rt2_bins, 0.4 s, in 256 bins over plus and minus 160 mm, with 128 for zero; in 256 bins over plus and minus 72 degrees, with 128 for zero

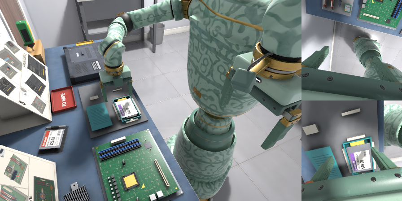R 480 -101 62, 0 2 -100, -100 0 0, 93. L 323 340 304, 0 0 -100, 0 -100 0, 110. Base. Camera 602 496 588, -30 -67 -68, -92 40 2

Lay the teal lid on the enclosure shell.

0 186 154 129 127 128 128 38 128 128 128 128 128 128 0 128 128 128
